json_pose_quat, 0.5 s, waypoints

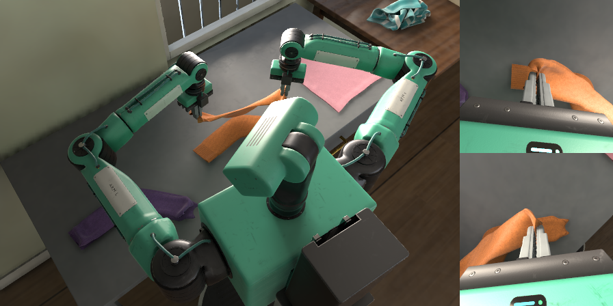R 495 -350 882, 1 1 -100, -68 -73 -1, 3. L 567 -44 882, 1 1 -100, 25 -97 -1, 4. Base. Camera -195 271 1842, 49 -28 -83, -52 -86 -2
{"right": {"position": [0.495, -0.350, 0.882], "rotation": [0.006, -0.931, 0.364, -0.001], "gripper": 0.003}, "left": {"position": [0.567, -0.044, 0.882], "rotation": [0.003, -0.992, -0.126, -0.005], "gripper": 0.004}, "base": [0.000, 0.000, 0.000]}

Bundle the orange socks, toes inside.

{"right": {"position": [0.466, -0.342, 0.828], "rotation": [-0.004, -0.934, 0.356, -0.001], "gripper": 0.002}, "left": {"position": [0.537, -0.040, 0.828], "rotation": [0.002, -0.991, -0.133, -0.001], "gripper": 0.000}}
